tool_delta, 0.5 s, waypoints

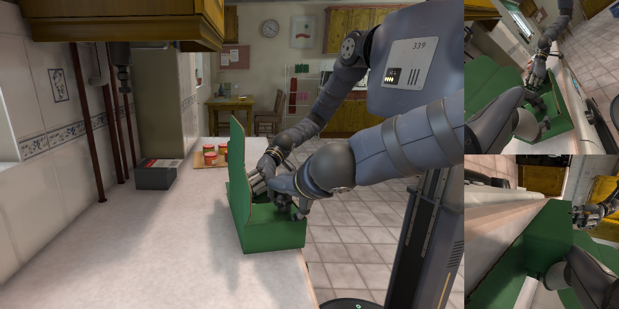R 27 359 687, -84 53 -15, 17 -1 -99, 0, tips 15 41 124, 21 53 126, 4 53 125, -12 53 120, -28 51 109. L 122 309 496, -6 97 21, 27 22 -94, 19, tips 22 -37 119, 23 -71 126, 6 -71 125, -9 -41 64, -21 -39 58. Base. Camera 1305, 0 32 95, 100 1 0

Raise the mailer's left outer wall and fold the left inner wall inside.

R508498505499497499500t504529486i499481491m501493496r500499500l500500500 L499502499488500499536t493526505i500489500m500489500r500500501l500500501 B500500500
